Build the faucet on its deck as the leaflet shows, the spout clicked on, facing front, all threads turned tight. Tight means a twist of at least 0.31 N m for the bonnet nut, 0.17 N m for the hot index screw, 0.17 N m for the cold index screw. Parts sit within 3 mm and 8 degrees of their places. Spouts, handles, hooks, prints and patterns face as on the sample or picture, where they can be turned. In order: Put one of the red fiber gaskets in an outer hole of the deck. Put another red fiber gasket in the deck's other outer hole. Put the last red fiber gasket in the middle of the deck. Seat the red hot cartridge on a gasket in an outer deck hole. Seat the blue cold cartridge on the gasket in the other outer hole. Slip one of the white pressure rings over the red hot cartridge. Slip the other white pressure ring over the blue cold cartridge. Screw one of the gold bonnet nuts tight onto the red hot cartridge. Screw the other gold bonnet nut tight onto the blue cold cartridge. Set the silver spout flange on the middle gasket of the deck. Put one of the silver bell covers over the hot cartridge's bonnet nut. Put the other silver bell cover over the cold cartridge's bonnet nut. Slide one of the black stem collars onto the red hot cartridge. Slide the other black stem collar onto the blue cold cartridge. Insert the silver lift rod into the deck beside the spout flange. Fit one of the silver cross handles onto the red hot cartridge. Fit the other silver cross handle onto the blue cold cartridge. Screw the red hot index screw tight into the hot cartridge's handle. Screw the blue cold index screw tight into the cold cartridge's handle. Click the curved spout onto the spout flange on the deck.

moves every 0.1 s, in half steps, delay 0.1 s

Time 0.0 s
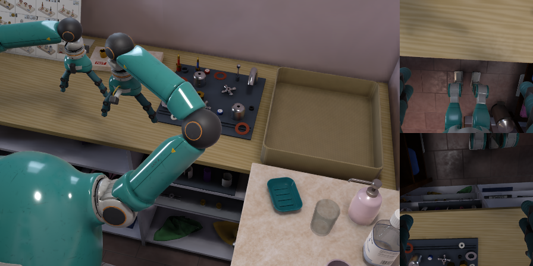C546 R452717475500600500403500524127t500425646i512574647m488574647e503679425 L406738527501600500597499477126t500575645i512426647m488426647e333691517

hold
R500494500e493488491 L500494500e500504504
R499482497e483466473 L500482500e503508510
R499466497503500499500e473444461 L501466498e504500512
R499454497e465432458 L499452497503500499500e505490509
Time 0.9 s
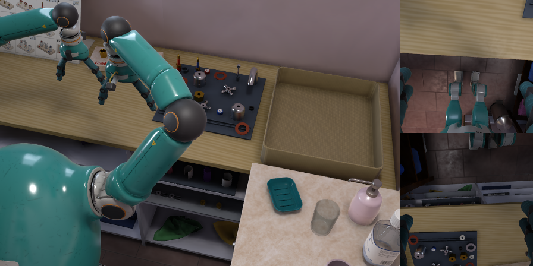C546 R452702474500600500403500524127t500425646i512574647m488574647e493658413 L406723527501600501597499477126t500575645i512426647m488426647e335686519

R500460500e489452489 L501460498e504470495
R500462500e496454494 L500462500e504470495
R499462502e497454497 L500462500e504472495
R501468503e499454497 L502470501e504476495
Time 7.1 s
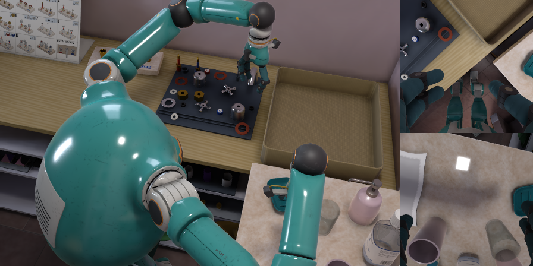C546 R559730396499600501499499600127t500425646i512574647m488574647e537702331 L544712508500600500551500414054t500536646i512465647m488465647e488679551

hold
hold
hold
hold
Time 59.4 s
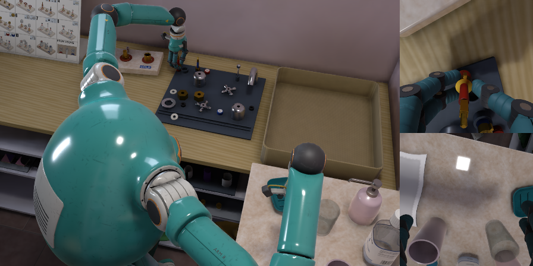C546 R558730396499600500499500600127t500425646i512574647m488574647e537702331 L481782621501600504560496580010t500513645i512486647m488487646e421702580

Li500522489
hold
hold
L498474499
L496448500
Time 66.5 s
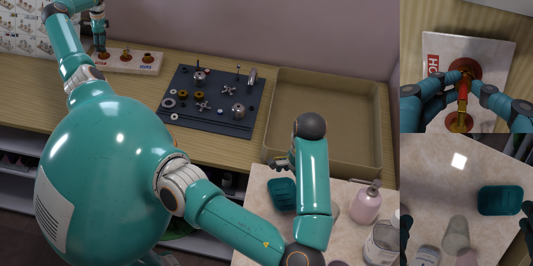C546 R564730419499600500481500598127t500425646i512574647m488574647e554702352 L398774638498600497506503600008t500513645i512486646m488488646e382696570

L500500500
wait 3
L500502500t500482491i500517492m500514494
L500504500t500495498i500505498m500504499
L500508500t500501500i500499500m500499500
Lt500502500i500498500m500498500
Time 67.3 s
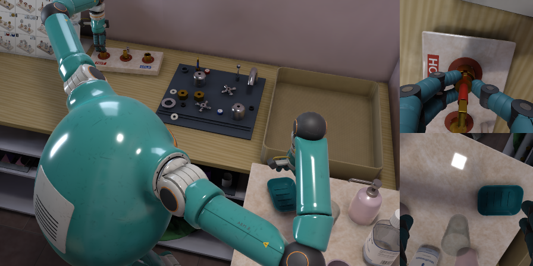C546 R564730419499600500481500598127t500425646i512574647m488574647e554702352 L398774638499600498506503600010t500514645i512486646m488488646e382696570

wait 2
Li500498501m500498501
Lm500497501
L500504500500502500500t500499499i500497501
L501494498501504498500t500498499
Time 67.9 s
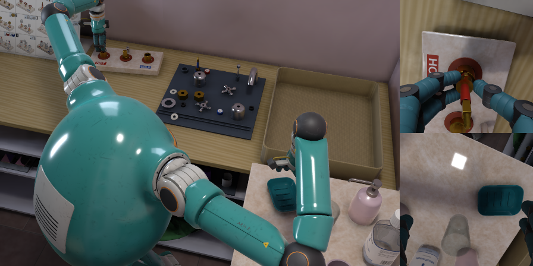C546 R564730419499600500481500598127t500425646i512574647m488574647e554702352 L398774638499600498506502600013t500516645i512485645m488487645e382696570

L501484498503506499500m500497501
L500476500503508497500i500499501
L501476498503508497500m500501500
L501486498t500501500i500501500m500500501
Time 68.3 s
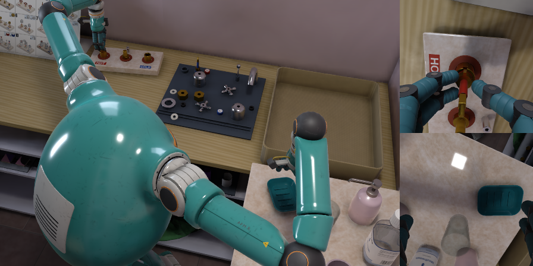C546 R564730419499600500481500598127t500425646i512574647m488574647e554702352 L398770637500600500511500599014t500515644i512483647m488485646e380693568

L500494500t500502501
Lt500503501i500501500m500499500
Lm500499500
Lt500503501i500498500m500497500
hold
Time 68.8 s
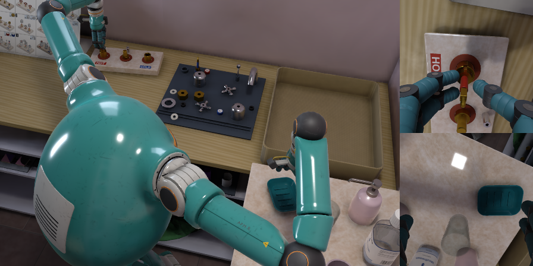C546 R564730419499600500481500598127t500425646i512574647m488574647e554702352 L398769637500600500512500599016t500517645i512484647m488484646e380692568

L500502500t500502500
hold
hold
hold
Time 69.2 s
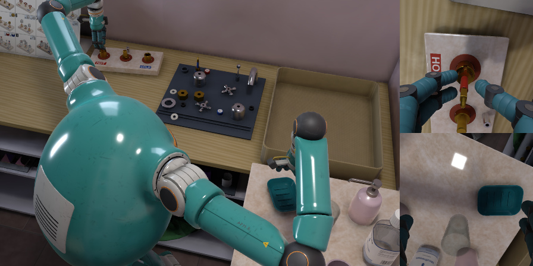C546 R564730419499600500481500598127t500425646i512574647m488574647e554702352 L398769637500600500512500599021t500519645i512482646m488482647e380693568

hold
L499508502
L499516502500502500500
L499520502
L500518500
L500512500
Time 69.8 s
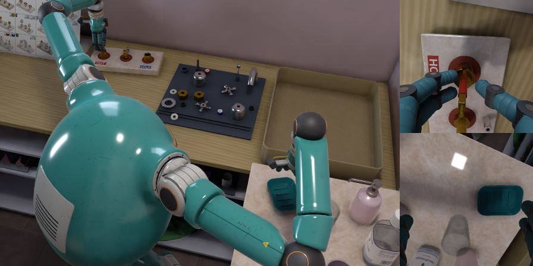C546 R564730419499600500481500598127t500425646i512574647m488574647e554702352 L398772638500600500513500599021t500519645i512482646m488482647e381694569

hold
hold
Lt500496500i500504500m500504500
Lm500505500
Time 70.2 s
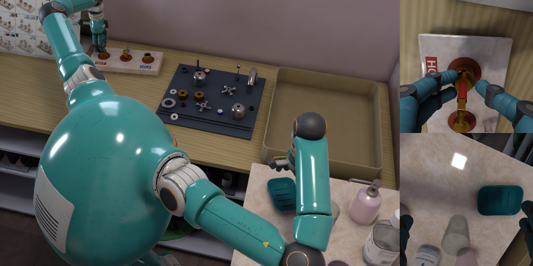C546 R564730419499600500481500598127t500425646i512574647m488574647e554702352 L398774638500600500513500599020t500519645i512482646m488482647e381694569

Lt500496500i500504500m500505500
Lt500496500i500505500m500500499
L500502500t500496500i500501500
Lt500498499i500502499m500504499
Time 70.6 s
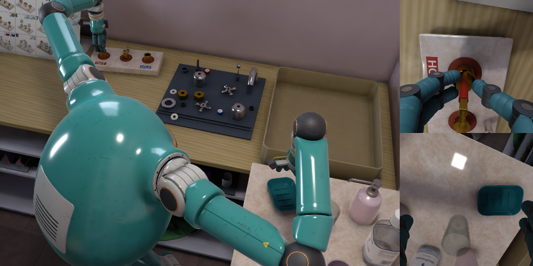C546 R564730419499600500481500598127t500425646i512574647m488574647e554702352 L398773638500600500513500599014t500515646i512485647m488483647e381694569

Lt500495497i500505497m500507498
Lt500492496i500508497m500509498
hold
hold
L499500502502492501500i500506498m500506498
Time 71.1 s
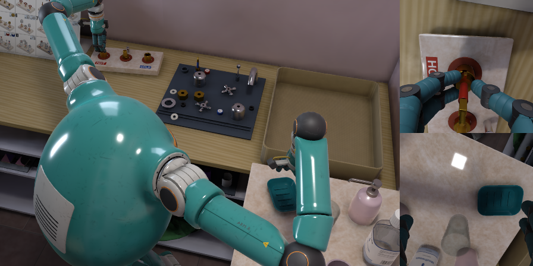C546 R564730419499600500481500598127t500425646i512574647m488574647e554702352 L398774638500600500513500599011t500514645i512486646m488486646e381694569

L499500502502484501500
L500500500500488500500i500507498m500507498
Li500506498m500506498
hold
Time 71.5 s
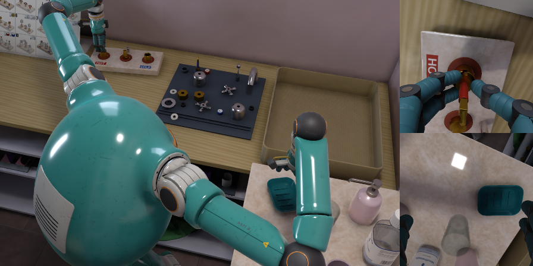C546 R564730419499600500481500598127t500425646i512574647m488574647e554702352 L398774638500600500505500600011t500514645i512486646m488486646e381694569

hold
L500500500500496500500
L500500500500492500500
hold
L500500500500498500500
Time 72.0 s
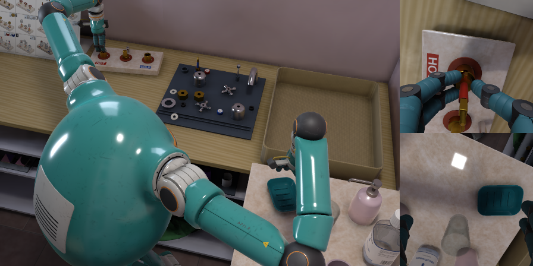C546 R564730419499600500481500598127t500425646i512574647m488574647e554702352 L398774638500600500502500600011t500514645i512486646m488486646e381694569

hold
hold
Lt500496499i500503499m500503499
Lt500501500i500501500m500501500
Lt500502500i500498500m500498500
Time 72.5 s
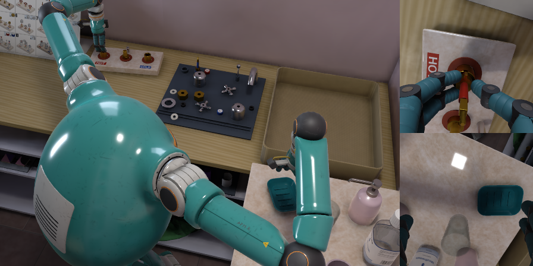C546 R564730419499600500481500598127t500425646i512574647m488574647e554702352 L398774638500600500501500600012t500515645i512486646m488486646e381694569

hold
Li500498500m500498500
hold
hold
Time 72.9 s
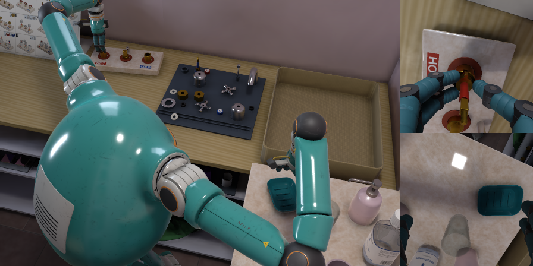C546 R564730419499600500481500598127t500425646i512574647m488574647e554702352 L398774638500600500501500600015t500516645i512484646m488484646e381694569

hold
L500496500
L500490500m500499500
L500486500500506500500
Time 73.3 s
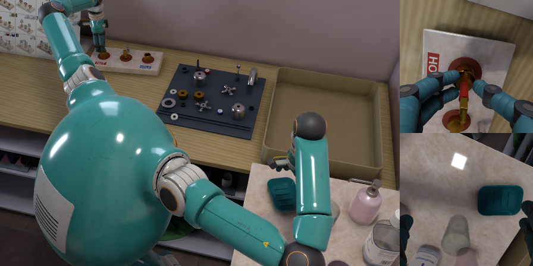C546 R564730419499600500481500598127t500425646i512574647m488574647e554702352 L398773638500600500501500600015t500516645i512484646m488484646e380694568

L500484500499516502500t500501500
L500488500499518502500t500502500i500499500
L500494500500510500500
hold
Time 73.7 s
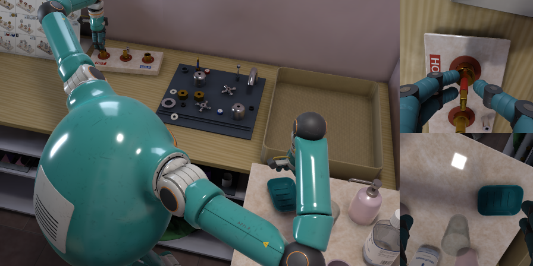C546 R564730419499600500481500598127t500425646i512574647m488574647e554702352 L398770638499600500511500599017t500518645i512483646m488483646e380693568

hold
Lt500497500i500504500m500504500
hold
L503500499t500496500
Lm500502499
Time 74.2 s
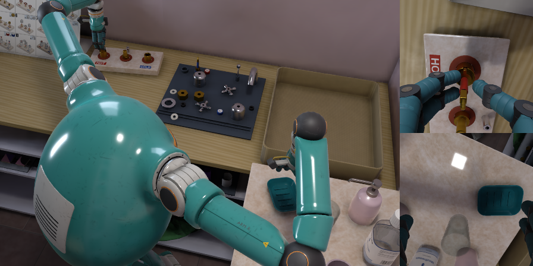C546 R564730419499600500481500598127t500425646i512574647m488574647e554702352 L398770637499600500511500599012t500515645i512486646m488486646e380693568

L500500500m500501500
Lt500497499i500503499m500503499
Lt500501500i500499500m500499500
Lt500497499i500503499m500502499
Lt500493497i500506498m500505498
L500504500t500490496i500508497m500507497
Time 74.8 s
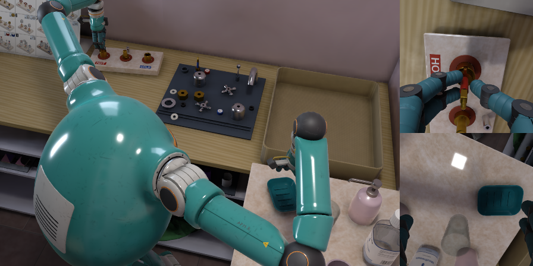C546 R564730419499600500481500598127t500425646i512574647m488574647e554702352 L398770637500600500511500599005t500511644i512489645m488489645e380693568

L500508500t500493497i500506498m500506498
L500510500t500507503i500495502m500496502
L501512498t500509504i500492503m500493503
L501512498t500510505i500491504m500492504
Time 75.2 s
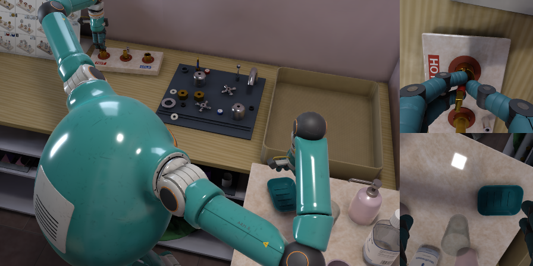C546 R564730419499600500481500598127t500425646i512574647m488574647e554702352 L398772638500600500511500599001t500510644i512492645m488491645e380693568

L500510500t500503502i500496502m500496502
L500514500t500499500m500500501
L500518500i500496502m500501499
L500520500i500495502
